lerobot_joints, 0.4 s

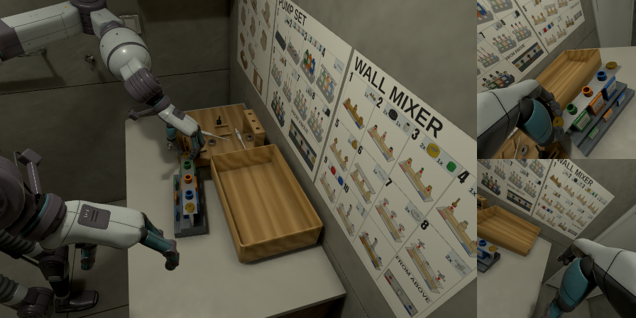R joints 61 61 -17 125 61 -99 38, 613 -353 1210, 1 0 -100, 100 0 1, 119, tips 21 -14 152, 30 130 154, 6 130 154. L joints 112 50 -104 116 55 -59 63, 689 127 1029, -2 -1 -100, -97 25 1, 20, tips 21 -38 153, 34 -79 155, 9 -78 155. Torso joints 514. Camera 765 -637 1711, 10 72 -69, 99 -11 2
{"right_j1.pos": 61.5, "right_j2.pos": 60.5, "right_j3.pos": -16.7, "right_j4.pos": 124.7, "right_j5.pos": 60.5, "right_j6.pos": -98.9, "right_j7.pos": 38.3, "right_grip.pos": 100, "right_thumb_x.pos": 21.3, "right_thumb_y.pos": -13.7, "right_thumb_z.pos": 151.9, "right_index_x.pos": 29.9, "right_index_y.pos": 129.7, "right_index_z.pos": 153.6, "right_middle_x.pos": 5.8, "right_middle_y.pos": 130.3, "right_middle_z.pos": 154.5, "left_j1.pos": 111.8, "left_j2.pos": 50.4, "left_j3.pos": -103.8, "left_j4.pos": 116.3, "left_j5.pos": 55.1, "left_j6.pos": -58.6, "left_j7.pos": 63.4, "left_grip.pos": 17, "left_thumb_x.pos": 21.0, "left_thumb_y.pos": -38.0, "left_thumb_z.pos": 153.2, "left_index_x.pos": 33.9, "left_index_y.pos": -79.3, "left_index_z.pos": 154.7, "left_middle_x.pos": 8.8, "left_middle_y.pos": -78.4, "left_middle_z.pos": 154.8, "t1.pos": 514.0}

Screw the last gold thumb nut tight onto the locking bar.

{"right_j1.pos": 61.6, "right_j2.pos": 60.5, "right_j3.pos": -16.7, "right_j4.pos": 124.7, "right_j5.pos": 60.5, "right_j6.pos": -99.0, "right_j7.pos": 38.3, "right_grip.pos": 100, "right_thumb_x.pos": 21.2, "right_thumb_y.pos": -13.5, "right_thumb_z.pos": 151.9, "right_index_x.pos": 30.0, "right_index_y.pos": 129.5, "right_index_z.pos": 153.6, "right_middle_x.pos": 5.7, "right_middle_y.pos": 130.2, "right_middle_z.pos": 154.5, "left_j1.pos": 108.7, "left_j2.pos": 39.7, "left_j3.pos": -99.8, "left_j4.pos": 114.1, "left_j5.pos": 52.8, "left_j6.pos": -93.8, "left_j7.pos": 110.4, "left_grip.pos": 22, "left_thumb_x.pos": 22.0, "left_thumb_y.pos": -35.7, "left_thumb_z.pos": 153.1, "left_index_x.pos": 34.0, "left_index_y.pos": -81.9, "left_index_z.pos": 154.7, "left_middle_x.pos": 8.8, "left_middle_y.pos": -78.1, "left_middle_z.pos": 154.6, "t1.pos": 513.5}
